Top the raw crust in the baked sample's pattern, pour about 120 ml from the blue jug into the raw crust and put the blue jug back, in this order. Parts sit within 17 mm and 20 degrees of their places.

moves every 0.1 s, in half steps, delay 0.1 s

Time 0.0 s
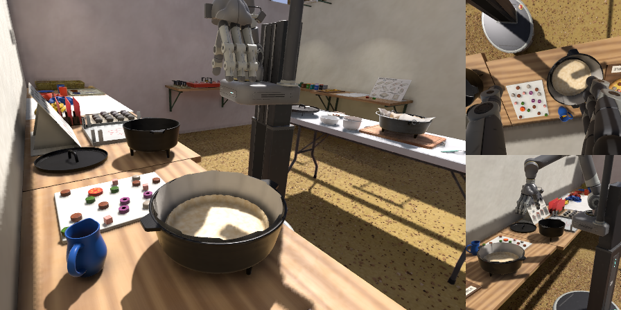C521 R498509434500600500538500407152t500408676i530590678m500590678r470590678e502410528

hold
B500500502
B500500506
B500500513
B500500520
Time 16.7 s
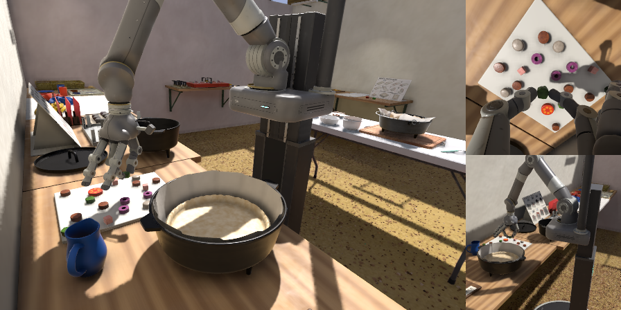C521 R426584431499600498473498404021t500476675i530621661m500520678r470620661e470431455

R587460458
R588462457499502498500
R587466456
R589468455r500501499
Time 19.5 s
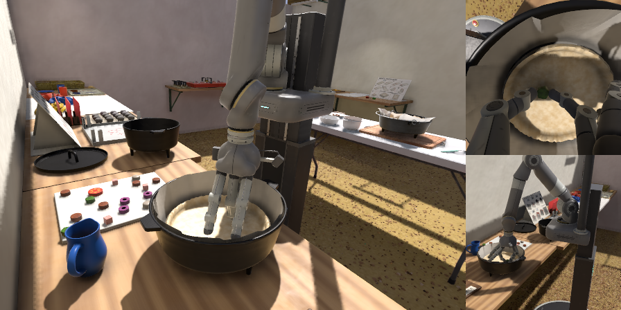C521 R507591391499600497472497404021t500476675i530621661m500520678r470617663e517428424

R500514500
R501506502
hold
hold
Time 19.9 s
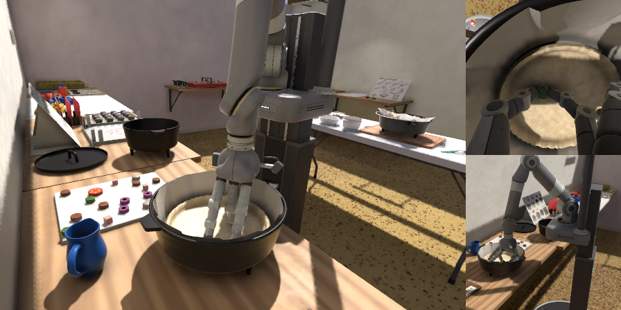C521 R507593391499600497472497404020t500476675i530621661m500520678r470617663e516430422

hold
R500500500m500499500
R500498500t500499500m500499500
Rt500498500m500502500
R498496501t500498500m500502500
R498480501
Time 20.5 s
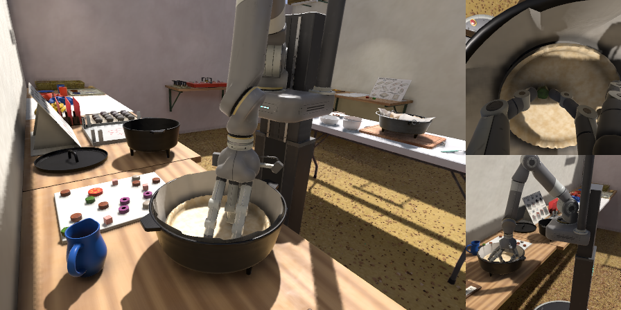C521 R507593391499600497472497404023t500475675i530621661m500521678r470617663e516429423

R496462500i500501499m500502500r500502499
R494438501i500502498m500502500r500505497
R490420503500498500500i500503497r500505496
R481412511502492499500t500499500i500504496r500504496
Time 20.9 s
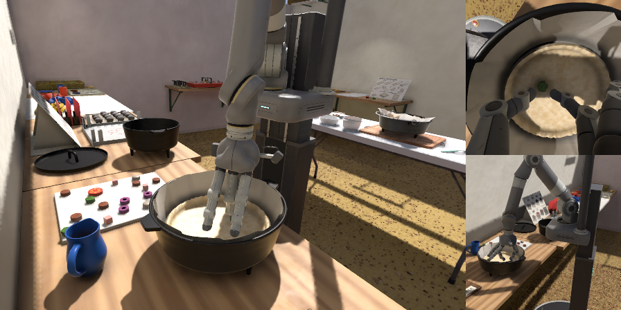C521 R506582391499600496473496404026t500474675i530620661m500523678r470621660e519421433

R464416522503484501500i500505496m500501500r500502498
R443438537503482501500r500503497
R425462551502482499500i500505496r500503497
R417484560502482499500i500502498r500503497
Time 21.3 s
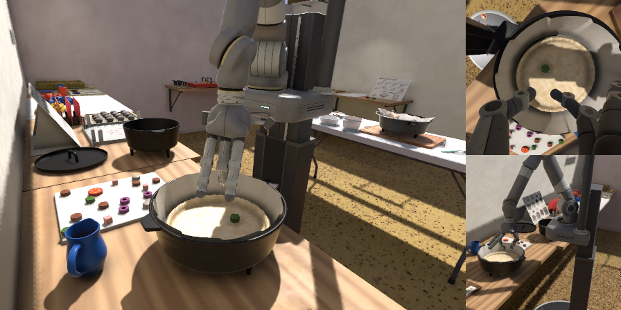C521 R498567396499600497482497402027t500474675i530623659m500524678r470620661e517413446

R414494564500480500500r500503497
R418500562501480502500r500503497
R417502565503482501500i500502498
R416504563503482501500r500503497
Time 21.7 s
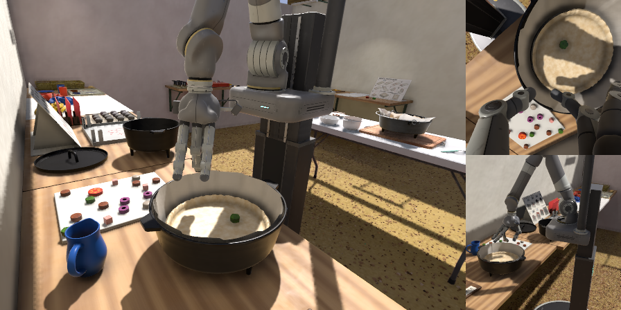C521 R480565410500600497497497400028t500474675i530623659m500524678r470617663e509411454

R418506562500482500500r500505496
R420514561500482500500
R420524561501482502500r500505496
R422536557501482502500r500505496
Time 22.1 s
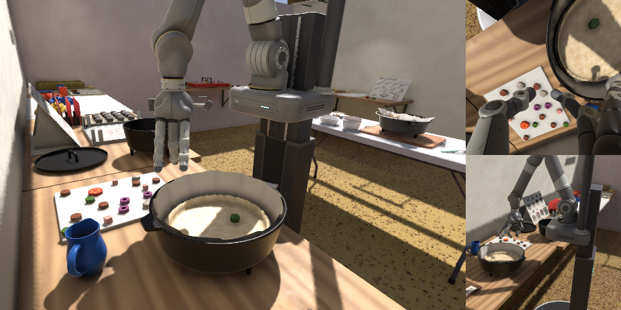C521 R462567423501600497511497401028t500474675i530623659m500524678r470619662e498413460

R426546555501482502500r500504496
R430556551501482502500
R437564547501482502500r500504496
R446566539501484502500r500503497e432548497
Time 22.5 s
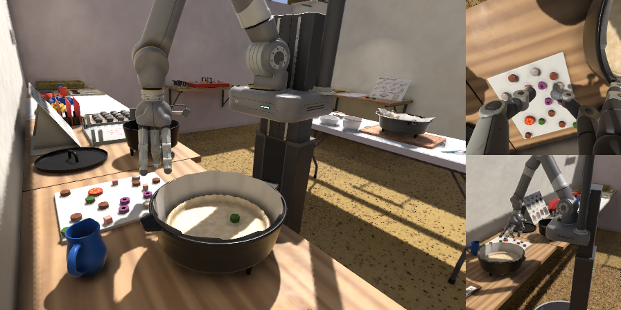C521 R445577436501600498525498403028t500474675i530623659m500524678r470621660e482420462

R458562531501486502500
R469552522501488502500
R479538516499492503500r500503497
R489522509499496503500
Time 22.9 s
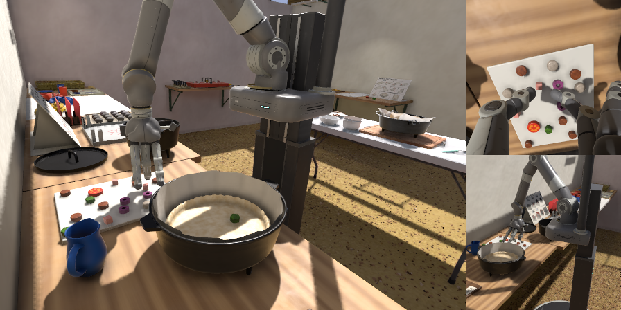C521 R435590443502600499536498407028t500474675i530623659m500524678r470620661e468430463

R495508503501498502500r500503497
R498502501r500503497
R500502500500500500500r500503497
Rr500507494
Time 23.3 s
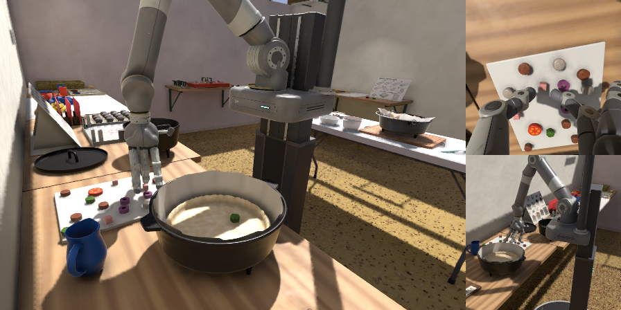C521 R434594444501600499538499408028t500474675i530623659m500524678r470618663e466433463

hold
R500502500t500502500i500502498m500498500
R501520502i500501499m500495499r500502498
R501540502500502500500i500502498m500498500r500501499
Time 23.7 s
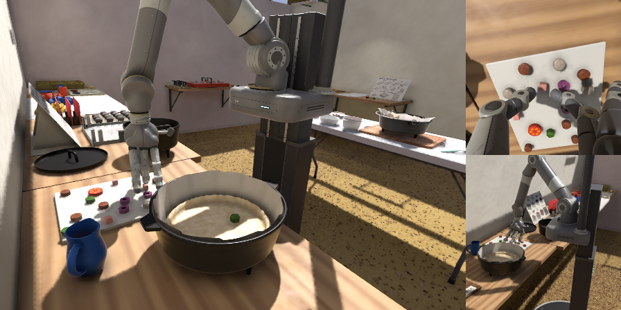C521 R434594444501600498538498408027t500474675i530623659m500524678r470624658e465433463

R500536500t500503499i500502498m500495498r500499500
R500522500t500500501i500504496m500501500r500501499
hold
hold
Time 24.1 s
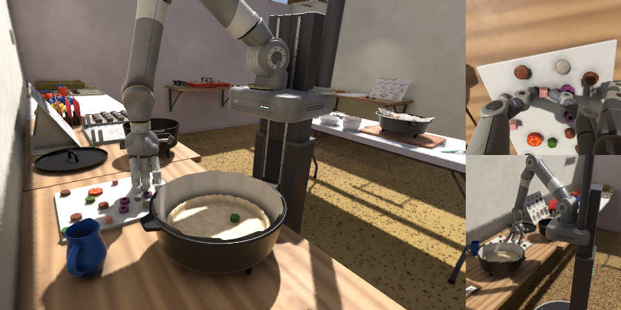C521 R434601444501600499537498407021t500476675i530621660m500520677r470623658e461438461

Ri500505496
Ri500503497
Rt500505500m500497501
Rt500506500m500496501
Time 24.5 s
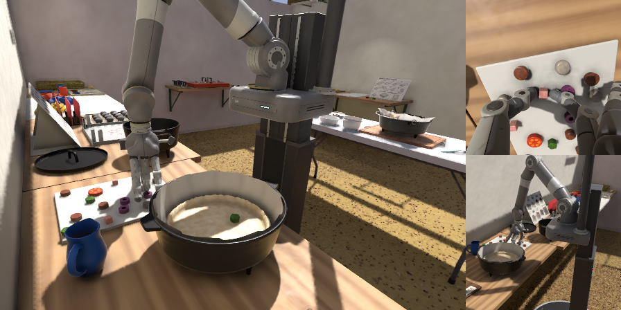C521 R434601444501600499537498407024t500475676i530624657m500522678r470625657e461438461

Rm500496500
Rt500506500m500494500
Rt500506500m500494500
Rt500502499i500499501m500497499r500499501
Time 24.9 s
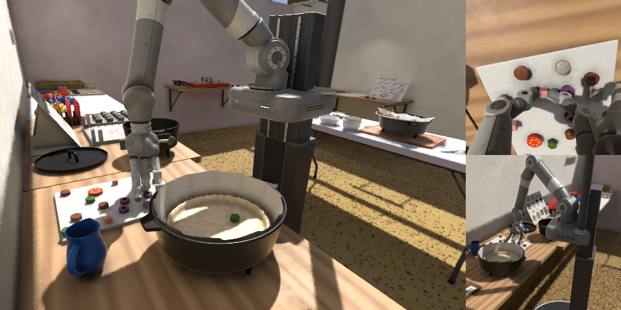C521 R434601444501600498537498407014t500481677i530624657m500518679r470625657e461438461

Ri500497503r500496503
Ri500496504r500495504
R500498500i500495504r500495504
R500486500i500498502
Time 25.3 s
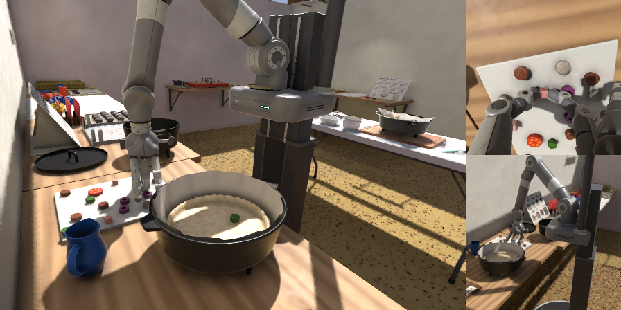C521 R434601444501600498537498407014t500481676i530622660m500518678r470621660e461438461

R502474499
R507454496i500499501r500498501
R513434490500498500500i500500499r500499501
R523418480500494500500
